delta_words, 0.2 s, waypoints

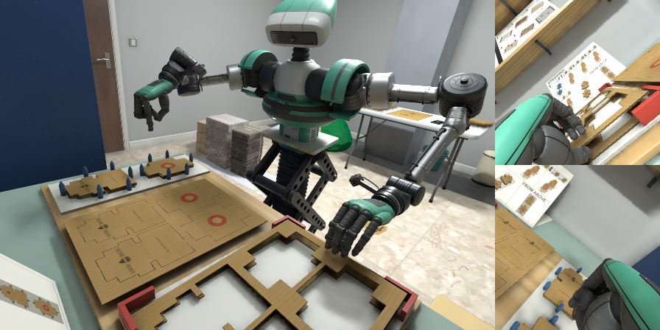R -252 233 740, -6 98 -19, -63 -19 -75, 0, tips 21 44 80, 18 48 125, 6 44 75, -10 40 67, -22 39 60. L 201 351 427, -52 75 -42, 63 66 41, 16, tips 15 -28 125, 21 -59 125, 4 -60 125, -12 -55 121, -28 -58 109. Base. Camera 1279, 3 41 91, 100 -8 0

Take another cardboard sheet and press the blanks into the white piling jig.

R right 35 down 8 near 7 tipaway 0t500500500i499500500m500499501r500500500l500501500 L right 9 up 3 away 8 tipleft 2 open 1t500499499i500498500m500498500r500493501l500493500 B500500500
